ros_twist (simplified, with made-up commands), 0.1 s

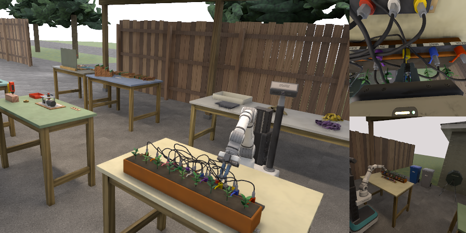R 764 181 142, 63 7 -78, -10 99 0, 12. Base. Camera 1868 740 816, -74 -61 -29, -65 76 6

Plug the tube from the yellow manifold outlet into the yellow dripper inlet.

twist: {linear: {x: -0.001, y: 0.002, z: -0.005}, angular: {x: 0.00, y: 0.00, z: 0.00}}
gripper: {position: 0.000}
cmd_vel: {linear: {x: 0.000, y: 0.000}, angular: {z: 0.00}}
